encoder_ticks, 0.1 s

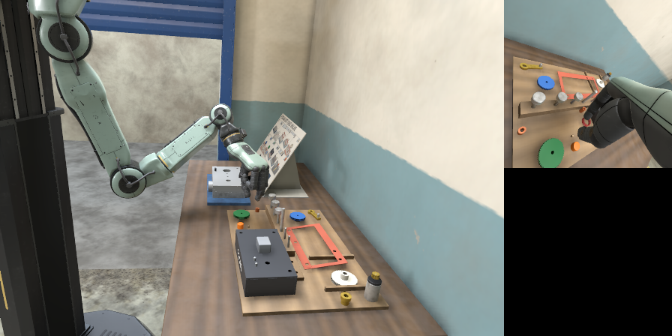R joints -35 13 116 -37 -105 41, 545 189 918, 3 -9 -100, 91 -41 6, 7, tips 20 37 149, 21 75 151, 8 52 90, -13 48 80. Torso joints 629. Base. Camera 748 -782 1343, -20 92 -32, 97 23 7
1645,2191,3373,1622,857,2509,7,20,37,149,21,75,151,8,52,90,-13,48,80,629,0,0,2048

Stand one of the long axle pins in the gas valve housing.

1729,2208,3340,1636,887,2518,7,20,37,149,21,75,151,7,52,89,-13,48,80,629,0,0,2048
